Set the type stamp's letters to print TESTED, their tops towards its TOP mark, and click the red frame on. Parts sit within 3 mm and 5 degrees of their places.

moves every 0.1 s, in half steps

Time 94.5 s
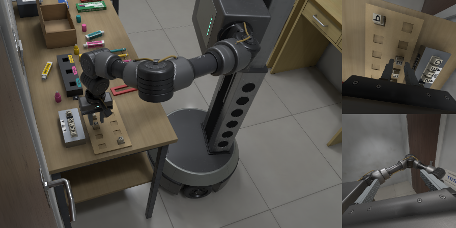C550 R520646514517507402402494482110e476675621 L467760449500600500407500463029e514666417

L498524502
L500526502498500498500
L500520502498500500483
L500512502
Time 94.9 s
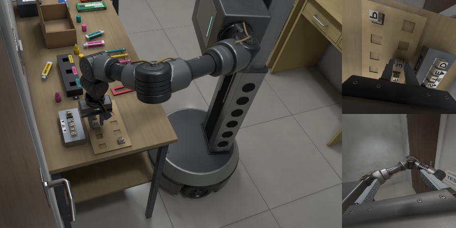C550 R520646514517507402402494482110e476675621 L467764449500600500407500463029e513669418

L500504500500500500500
L500500500
hold
L500500500500500500495
hold
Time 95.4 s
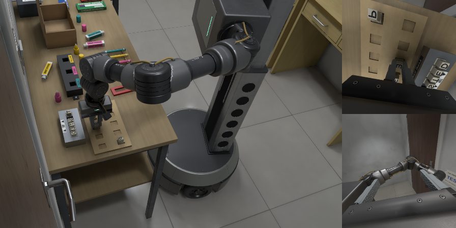C550 R520646514517507402402494482110e476675621 L467765449500600500407500463016e512670419

L500494500500502500500
L500486500500508500500
L500470500500526500500
L500458500500550500500
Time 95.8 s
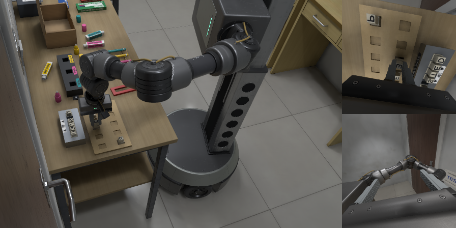C550 R520646514517507402402494482110e476675621 L466761449500600500403500474016e513668418

L498450502500576500500
L496452501500598500500e504450509
L487464501500608500500e499454516
L479476502500610498500
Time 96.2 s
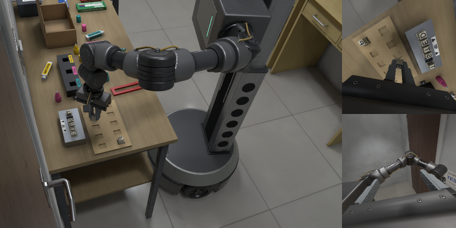C550 R520645514517507402402494482110e476675621 L465752450500600500409500541016e514659420

L473488504500610498500
L468492506500610500500
L469496504500608502500e485496523
L467496503500610502500e486506519
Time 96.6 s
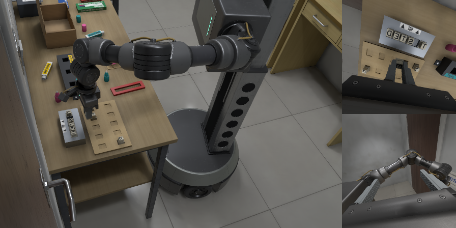C550 R520646514517507402402494482110e476675621 L459751450500600500463500593016e510656426

L467496503500610500500e483508523
L465498503500612500500e480510527
L462498504500610500500e479508532
L460500506500610500500e478510536
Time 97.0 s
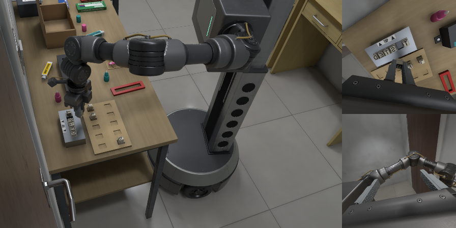C550 R520646514517507402402494482110e476675621 L451750451500600500540500592016e507657431

L458498506500610500500e477508540
L460498504500606500500e477510540
L465502503500590500500e481516535
L475506503500566502500e485516525
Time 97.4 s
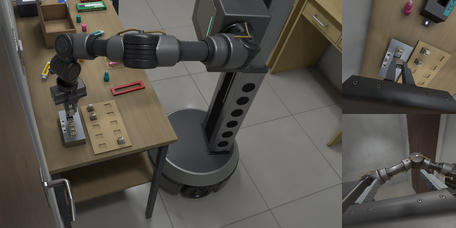C550 R520646514517507402402494482110e476675621 L443751452500600500589500546016e502660439

L485506503500540502500
L494508501500518500500
L500506500
L500504500
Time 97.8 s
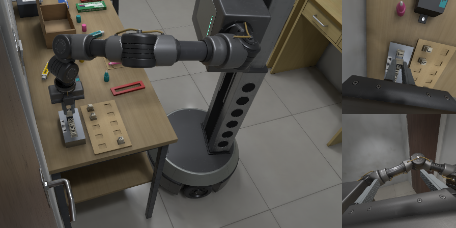C550 R520646514517507402402494482110e476675621 L442752452500600500594500535016e501661441

L500502500
hold
hold
hold
L500506500
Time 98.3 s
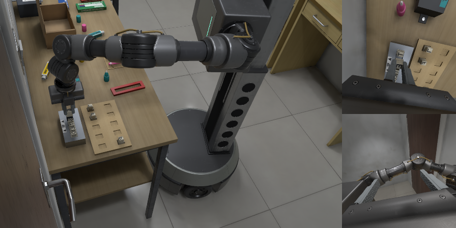C550 R520646514517507402402494482110e476675621 L442752452500600500594500535016e501662441

L500512500502500500500
L500520498504500501500
L500522498504500503500
L500520500
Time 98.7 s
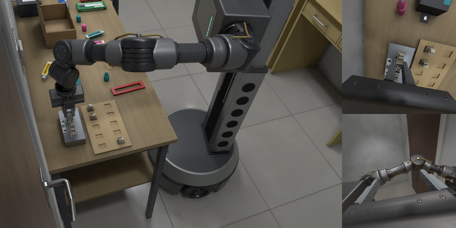C550 R520646514517507402402494482110e476675621 L442756452499600502594500535016e501664440

L500516500
L500514500e499518496
L502514500e499522494
L500512500
